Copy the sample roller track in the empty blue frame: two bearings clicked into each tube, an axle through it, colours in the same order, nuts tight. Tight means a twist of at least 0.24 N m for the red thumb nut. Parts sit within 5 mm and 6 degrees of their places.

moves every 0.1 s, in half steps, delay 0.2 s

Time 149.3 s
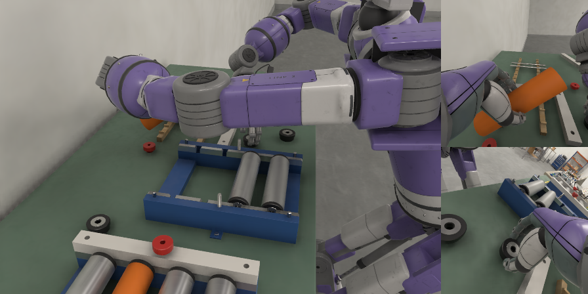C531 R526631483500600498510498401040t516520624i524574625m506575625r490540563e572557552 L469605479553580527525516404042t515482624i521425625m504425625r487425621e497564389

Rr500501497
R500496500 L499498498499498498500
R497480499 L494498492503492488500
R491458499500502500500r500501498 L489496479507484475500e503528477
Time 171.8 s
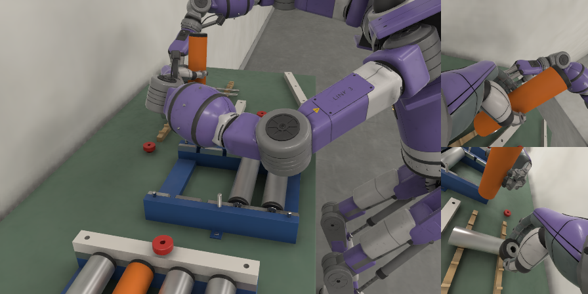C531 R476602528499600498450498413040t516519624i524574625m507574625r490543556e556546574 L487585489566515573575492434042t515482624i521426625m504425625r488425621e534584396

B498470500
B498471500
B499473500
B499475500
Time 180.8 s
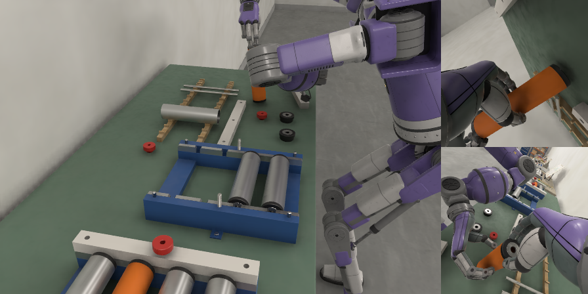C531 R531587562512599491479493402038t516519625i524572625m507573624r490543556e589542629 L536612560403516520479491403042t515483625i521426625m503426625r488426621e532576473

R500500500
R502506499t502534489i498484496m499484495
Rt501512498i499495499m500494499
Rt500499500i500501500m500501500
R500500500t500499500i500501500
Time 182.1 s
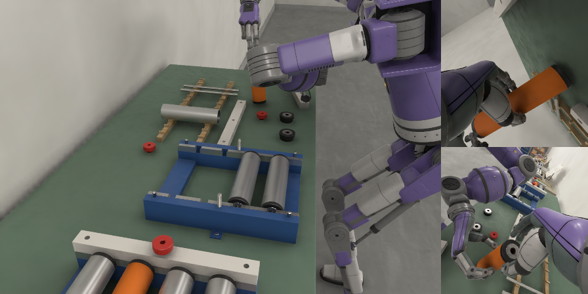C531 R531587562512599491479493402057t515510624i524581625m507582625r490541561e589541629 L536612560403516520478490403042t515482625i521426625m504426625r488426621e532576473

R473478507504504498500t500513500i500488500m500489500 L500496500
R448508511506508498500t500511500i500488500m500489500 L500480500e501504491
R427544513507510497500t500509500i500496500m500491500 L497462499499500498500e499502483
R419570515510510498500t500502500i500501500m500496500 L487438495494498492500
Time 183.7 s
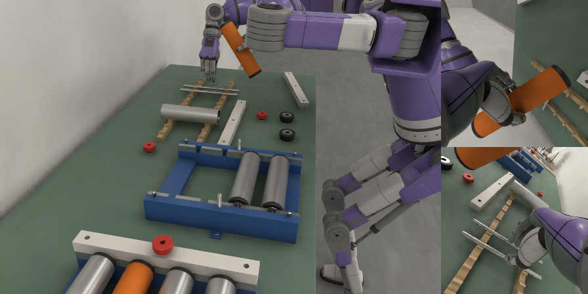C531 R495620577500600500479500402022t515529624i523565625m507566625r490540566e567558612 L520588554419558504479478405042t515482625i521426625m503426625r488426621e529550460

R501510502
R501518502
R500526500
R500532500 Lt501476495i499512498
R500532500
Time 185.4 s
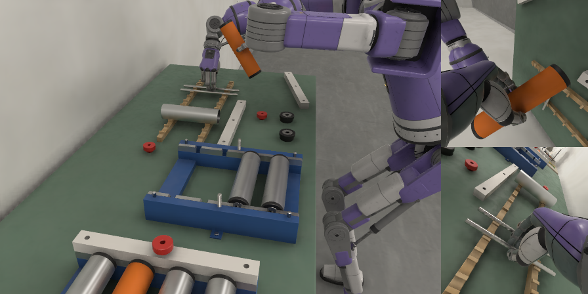C531 R495631578500600500479500402010t515535624i523561625m506560625r490540564e566564611 L520588554418558504479478405042t516482625i521425625m503425625r488426621e529550460

Ri499494498 Lt498477495
Rr500500497
Rr500500497
hold
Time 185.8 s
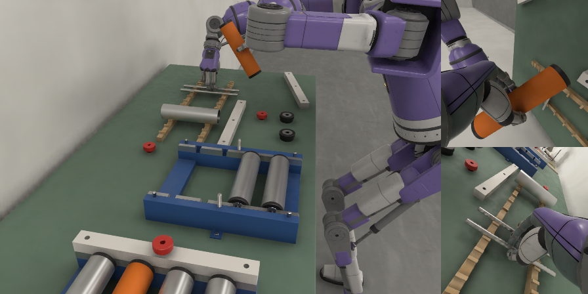C531 R495631578500600500479500402006t515538623i523558624m507558624r490540562e566564611 L520588554418558504479478405042t516482625i521425625m503425625r488426621e529550460

Rr500501497
Rr500501497
hold
hold
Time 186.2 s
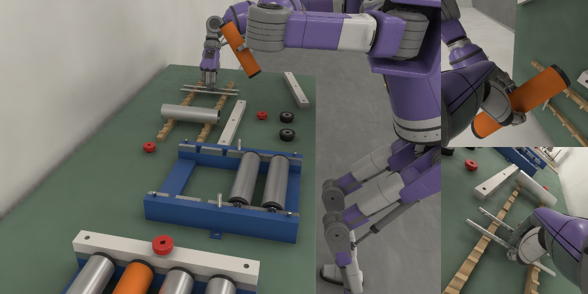C531 R495631578500600500479500402006t515538623i523558624m507558624r490541559e566564611 L520588554418558504479478405042t515482625i521425625m503425625r488426621e529550460

Rr500501499 L484500498499500487500
L465504495495498472500
L449510493494494461500
R500496500 L439516493496494454500
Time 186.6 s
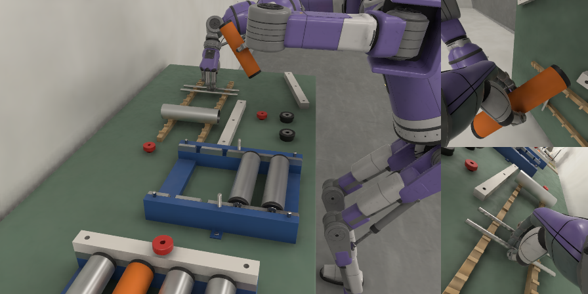C531 R495631578500600500479500402006t515538623i523558624m507558624r490542556e566564611 L518588554423563504478478405042t515482625i521425625m503425625r488426621e529549458

R500478500 L432526492498494449500
R501458502498504501500 L432536492499492446500
R509454511490520502500 L432548494503492445500
R523466519484534503500 L434554498504494448500
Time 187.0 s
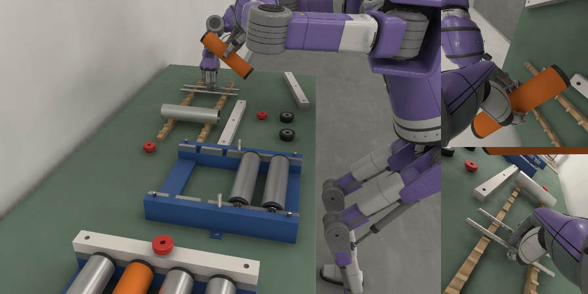C531 R495630578500600500479500402006t515538623i523558624m507558624r490542556e566563611 L507593552445584498476482405042t515482625i521425625m503425625r488426621e529551457

R545482505482538503500 L436560499504494453500
R567496483483536505500 L440564497506494456500
R582502457488522503500 L457572496504496468500
R588500435496504500500 L475574497501498482500
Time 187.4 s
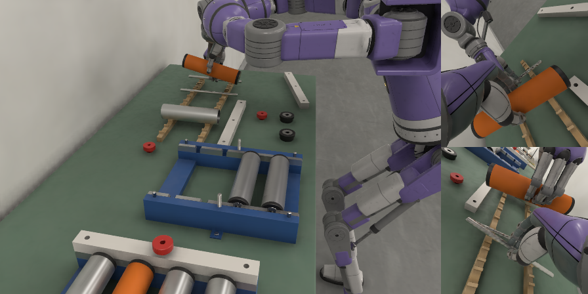C531 R500622579497600491459490409006t515538623i523559624m507558624r490542556e578560622 L494605552482598498475494403042t515482625i521426625m503425625r488426621e529561466

R590498421502490499500 L488566497501498493500
R588496415506482498500 L495554498
R585494412510476498500e489466494 L497536499
R579494415512474497500 L500518500
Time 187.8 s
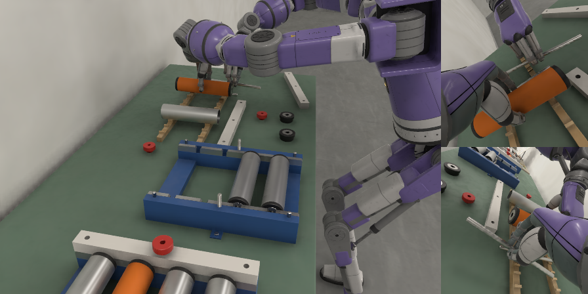C531 R521622564495599488455487412006t515538623i523559624m507558624r490542556e590555631 L488623551500600501477501403042t514482625i521426625m503425625r488426621e531571477

R572498420511474495500 L500510500
R566504424511476495500
R547514446510482498500
R529528466506488498500
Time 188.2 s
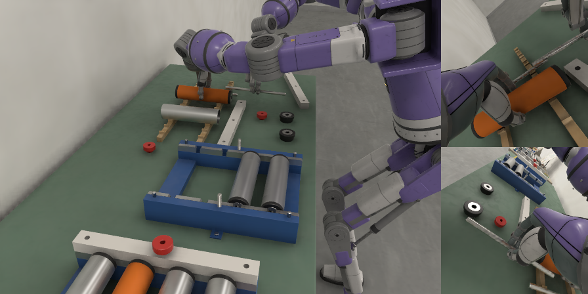C531 R537622546499600496472496404006t515538623i523559624m507558624r490542556e582549626 L488627551500600501477500403042t514482625i521426625m503426625r488426621e532573478

R515526483502494499500t501511497m499494498r500501499
R505510496500498500500 L500500500
hold
Lt500476495i501512498r500503500
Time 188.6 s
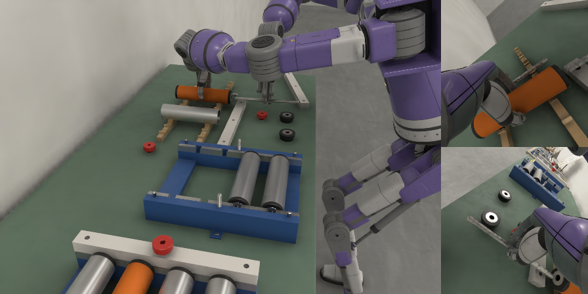C531 R543626539500600500479500402006t516538623i523559624m506559624r490543556e578549623 L488627551500600500477500403042t514482625i521426625m503426625r488426621e532573478

Rt501512496i500494499m500493497
R498500501501498502500
R494500502502496504500
R493498503502496504500
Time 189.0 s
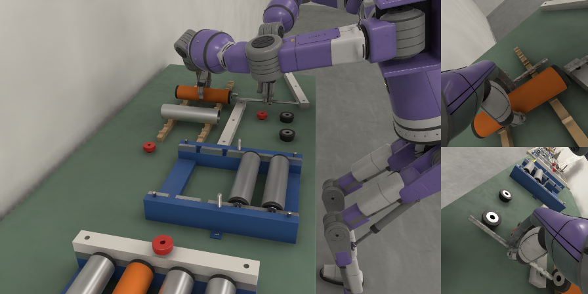C531 R543627539500600500480500402005t516538624i523559625m506558625r490543555e578549623 L488627551499600500477500403042t515482625i522426625m503425625r487425621e532573478

R494498502500496504500
R494498502500496504500
R493500503502496504500
R492500501502498504500
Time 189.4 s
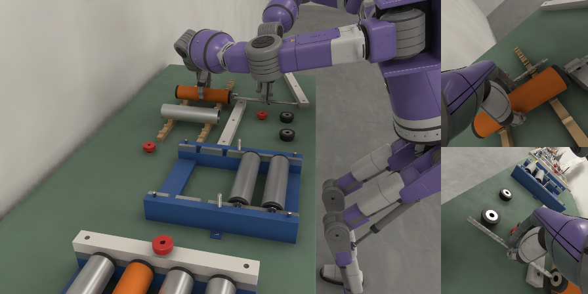C531 R542627540496600500483500401005t516538624i524559625m506558624r490543555e578550623 L488627551499600501477500403042t515482625i522426625m503425625r487425621e532573477

R494498500
R494498500
R493498503
R493500503 Lt501476495r500504499
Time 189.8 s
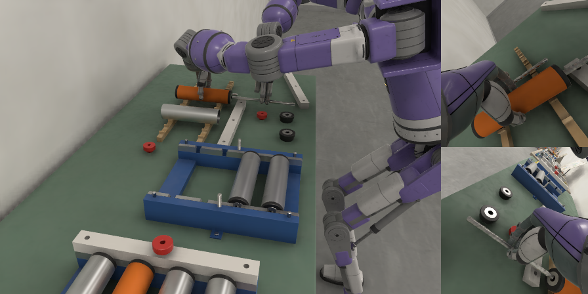C531 R540627540495600501484500401005t516538624i524559625m506558624r490543555e578550623 L488627551499600501477500403042t515482625i522426625m503425625r487425621e532573477

R492500501
hold
hold
hold
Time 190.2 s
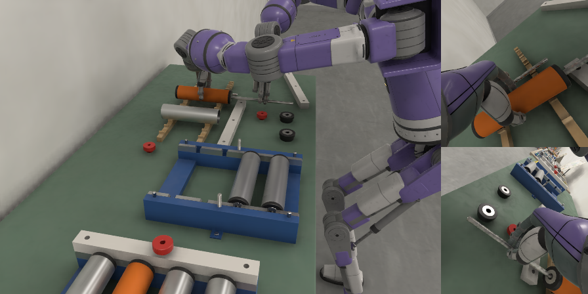C531 R538627541495600501484500401005t516538624i524559625m506558624r490543555e578550623 L488627551499600500477500403042t515482625i522426625m503426625r487426621e532573477

R492498501499500498500e499510503 Le495510498
R483496505
R474496506
R466498506
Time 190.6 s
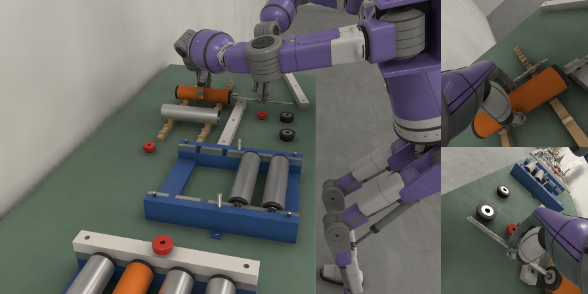C531 R538627541495600501484500401005t516538624i524559625m506558624r490543555e577551622 L488627551499600501477500403042t515482625i522426625m503426625r487426621e532573477

R462502507
R456498510
R455500511i499493497
R454500509
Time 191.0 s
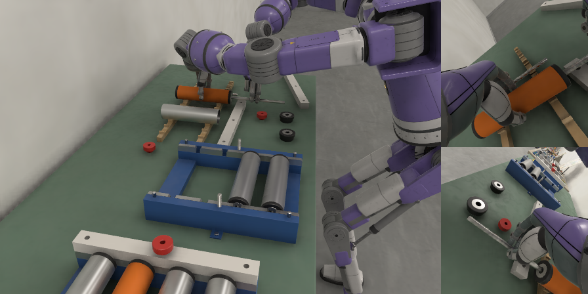C531 R529626543496600501484500401005t516538624i524559625m506558624r490543555e575554621 L488627551499600500477500403042t515482625i522426625m503426625r487426621e531574477

R458500509
R464498507
R474498505
R482500503500500500500t500509497i499496499m500495498
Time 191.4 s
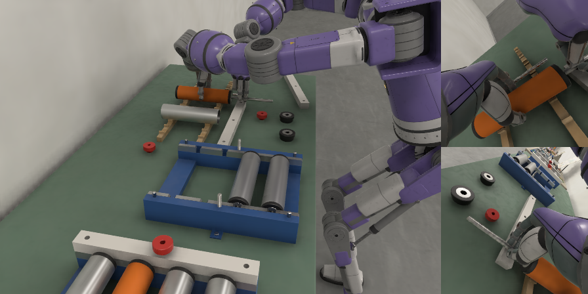C531 R521626544496600501484500401005t516538624i524558625m506557624r490543555e572555619 L488627551499600500477500403042t515482625i522426625m503426625r487426621e531574477

Rt500503499i500499499m500498499
Rt500499500i500501500m500501500
Rt500499500i500501500
Rt500498500i500502500m500502500
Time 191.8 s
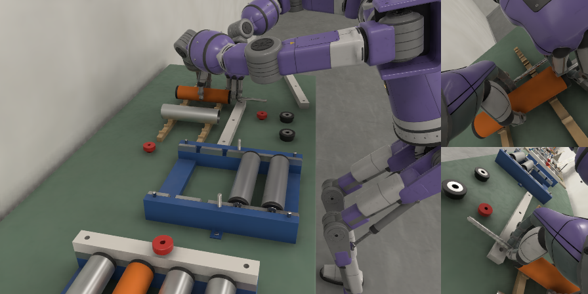C531 R517626545496600501484500401007t516537624i524559625m507558625r490543555e571556617 L488627551499600500477500403042t515482625i522426625m503426625r487426621e531574477

Rt500498500i500503500m500503500
Rt500494500i500505500m500506500r500499502
Rt500494500r500499505
Rt499495500m500503501r500499506
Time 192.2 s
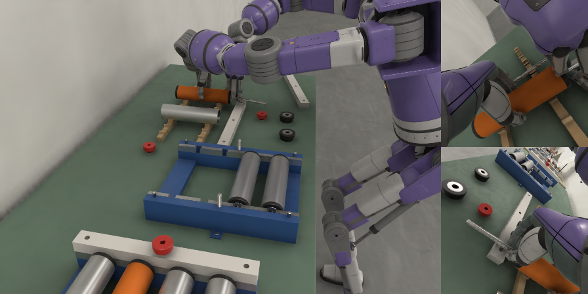C531 R517626545496600501484500401011t516535624i524561625m507560625r490543555e571556617 L488627551499600500477500403042t515482625i522426625m503426625r487426621e531574477

Ri500501501r500499505
R504502500r500499505
R528504495499500498500m500501500r500499504
R554506488r500499503
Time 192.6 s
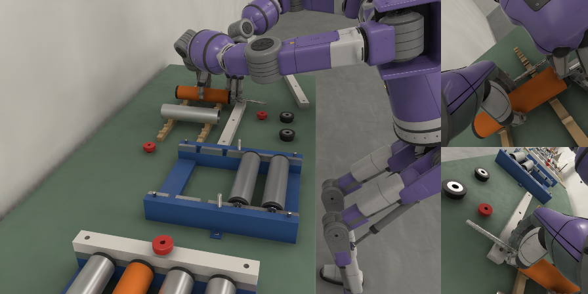C531 R517626545496600501484500401021t515529624i524565625m507565625r490542561e571556617 L488627551499600500477500403042t515482625i522426625m503426625r487426621e531574477

R574508484500500496500
R580508484500500494500
R567506485e514484512
R552506489498500496500
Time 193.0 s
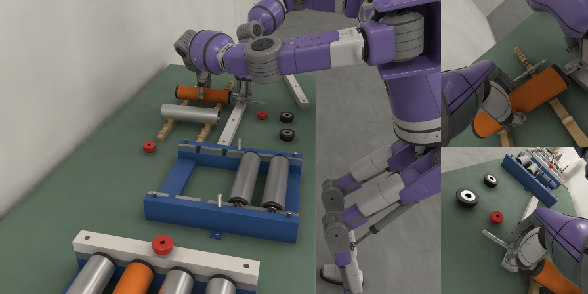C531 R527628543498600501484500401022t515529624i524565626m507566625r490540566e574555620 L488627551499600500477500403042t515482625i522426625m503426625r487426621e531574477

R528502495
R510500498
hold
hold
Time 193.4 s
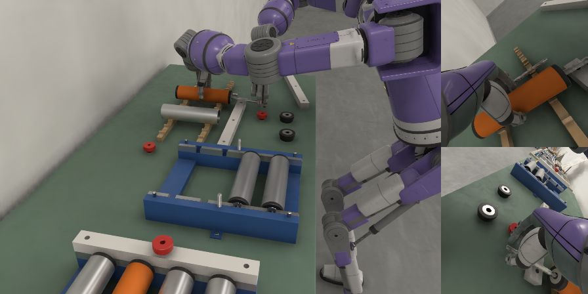C531 R539629540500600500484500401022t515529624i524565626m507566625r490540566e577553622 L488627551499600500477500403042t515482625i522426625m503426625r487426621e531574477

R500502500
R500504500
Rt500504500i500494500m500495500
hold
Rt500504500i500494500m500495500
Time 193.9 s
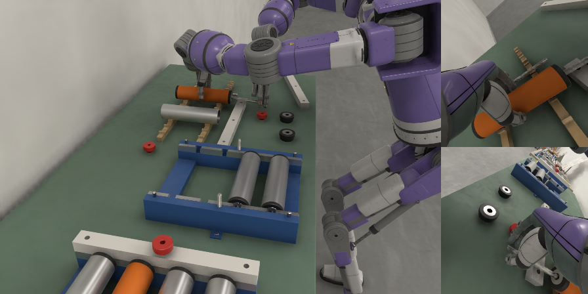C531 R539629540500600500484500401022t515529624i524565626m507566625r490540566e577553622 L488627551499600500477500403042t515482625i522426625m503426625r487426621e531574477

Rt500504500i500493500m500495500
Rt500504500i500494500m500495500
Rt500504500i500493499m500494500
Rt500499500i499499499m500494500
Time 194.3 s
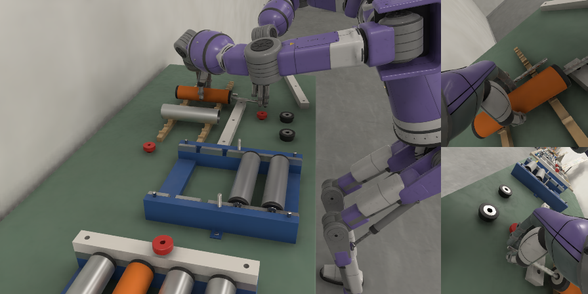C531 R539629540500600500484500401010t515533624i524558626m507560625r490540566e577553622 L488627551499600500477500403042t515482625i522426625m503426625r487426621e531574477

Ri499499499m500494500
Rt500508497i498494498m499498498
Rt501516496i499491498m499497497r500500497
Rt502519494i498490497m499495496
